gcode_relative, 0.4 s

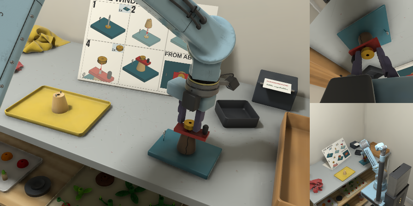R 497 -210 914, 0 0 -100, 35 94 0, 33. Base. Camera -36 -313 1287, 80 30 -52, 40 -92 7

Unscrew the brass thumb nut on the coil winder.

G91 G1 X0.3 Y-0.5 Z0.2 A-0.1 B0.0 C-0.2 S0.3
